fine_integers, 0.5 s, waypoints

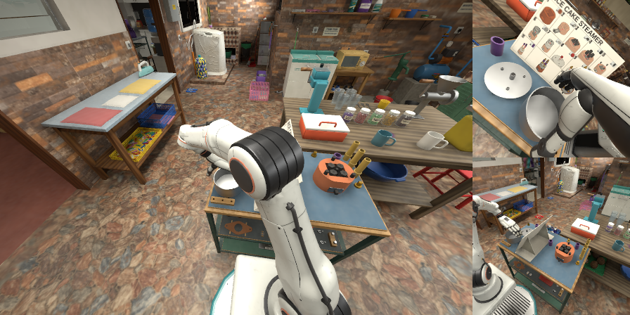R 523 273 104, 1 -1 -100, 17 -99 1, 136, tips 21 -32 166, 30 165 167, 6 164 168, -17 165 163, -40 163 134. Base. Camera 22 168 730, 70 9 -71, 13 -99 0
52341,27259,10405,31232,2646,100,13630,2115,-3174,16573,2994,16458,16725,600,16385,16849,-1746,16457,16334,-3983,16316,13397,0,0,0

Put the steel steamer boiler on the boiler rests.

52204,27351,7211,31315,2643,85,13630,2124,-2592,16874,2990,15508,17345,603,15527,17444,-1740,15483,16982,-3973,15215,14297,3,16,0
